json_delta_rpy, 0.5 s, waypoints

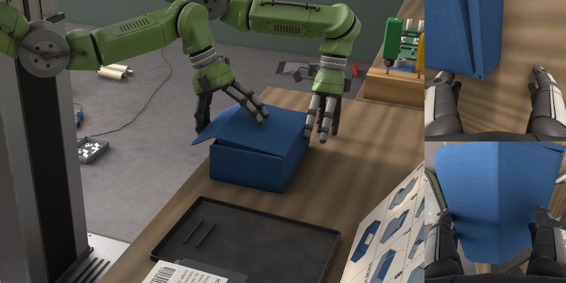R 435 36 830, 44 -1 -90, 90 -1 44, 126, tips 18 -79 145, 18 74 147, -18 74 147, -18 -79 145. L 614 156 789, 0 -31 -95, 1 95 -31, 126, tips 19 74 147, 18 -74 146, -18 -74 146, -18 74 146. Base. Camera 835 -1090 1409, -33 82 -46, 93 38 1

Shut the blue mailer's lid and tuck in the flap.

{"right": {"position": {"x": 41.3, "y": 0.1, "z": 37.0}, "rotation": {"roll": 0.4, "pitch": 4.1, "yaw": -0.3}, "thumb": {"thumb_x": -0.1, "thumb_y": 9.6, "thumb_z": 3.6}, "index": {"index_x": 0.0, "index_y": -0.2, "index_z": 0.2}, "middle": {"middle_x": 0.0, "middle_y": -0.1, "middle_z": 0.0}, "ring": {"ring_x": 0.0, "ring_y": 8.9, "ring_z": 3.6}}, "left": {"position": {"x": -1.4, "y": 0.1, "z": -1.3}, "rotation": {"roll": 0.0, "pitch": 0.1, "yaw": -0.3}, "thumb": {"thumb_x": 0.0, "thumb_y": -0.1, "thumb_z": 0.0}, "index": {"index_x": 0.0, "index_y": -0.5, "index_z": -0.2}, "middle": {"middle_x": 0.0, "middle_y": 0.1, "middle_z": 0.1}, "ring": {"ring_x": 0.0, "ring_y": -0.3, "ring_z": -0.2}}, "base": {"forward": 0.0, "left": 0.1, "turn_left": 0.0}}
